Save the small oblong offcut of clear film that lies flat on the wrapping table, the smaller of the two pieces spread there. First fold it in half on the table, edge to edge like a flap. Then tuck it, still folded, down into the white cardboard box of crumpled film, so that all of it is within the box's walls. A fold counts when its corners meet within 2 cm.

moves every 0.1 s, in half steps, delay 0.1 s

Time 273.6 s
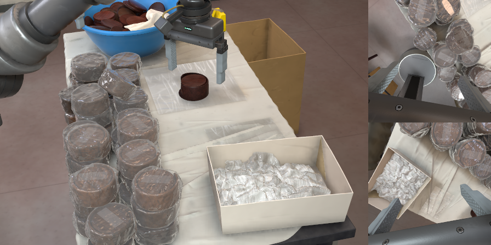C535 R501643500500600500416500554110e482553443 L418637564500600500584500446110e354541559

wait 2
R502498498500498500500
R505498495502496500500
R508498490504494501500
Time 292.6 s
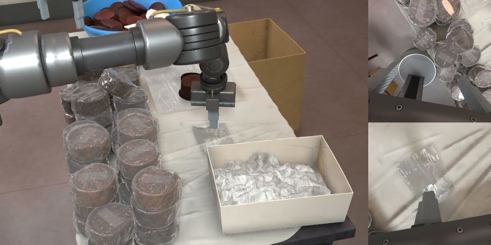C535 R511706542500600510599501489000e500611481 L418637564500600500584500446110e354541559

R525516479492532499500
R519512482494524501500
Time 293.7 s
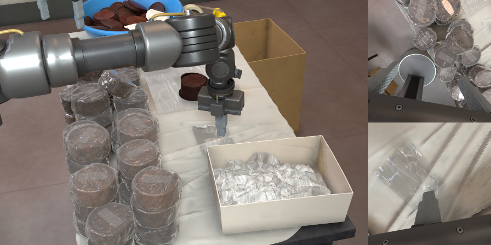C535 R516710539502600503596499471000e499614484 L418637564500600500584500446110e354541559

R485512541499466494500
R488514537499470494500
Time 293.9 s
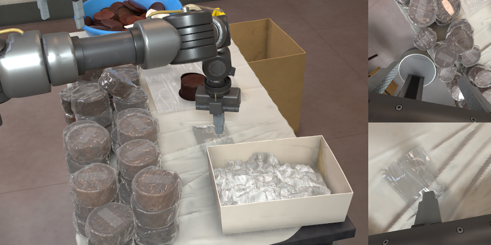C535 R515711543504600503598497482000e498614488 L418637564500600500584500446110e354541559

R492520524499480496500
R496524511500488498500
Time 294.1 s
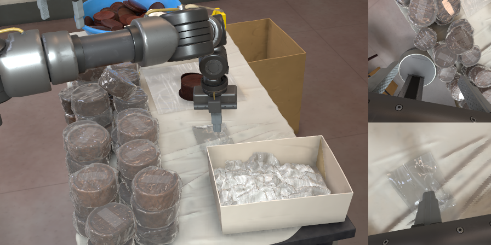C535 R514713547505600503600495492000e496615492 L418637564500600500584500446110e354541559

R498528502
R498526502
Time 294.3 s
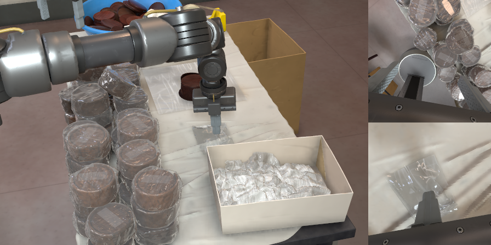C535 R514715548505600503600495495000e495616494 L418637564500600500584500446110e354541559

R500522500
R502514500500500500512
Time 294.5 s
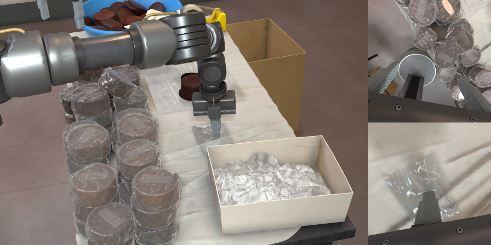C535 R513717548505600503600495495000e495618494 L418637564500600500584500446110e354541559

R506506499
R510504500500500500524
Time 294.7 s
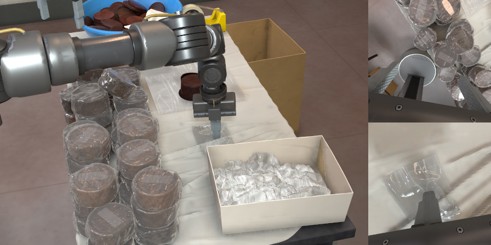C535 R514719548505600503600495496000e495619495 L418637564500600500584500446110e354541559

R514504499
R514504499500500500514
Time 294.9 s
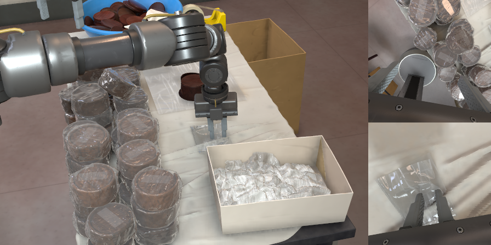C535 R515719548505600503600495496024e495619495 L418637564500600500584500446110e354541559

R516504499
R514504499500500500510
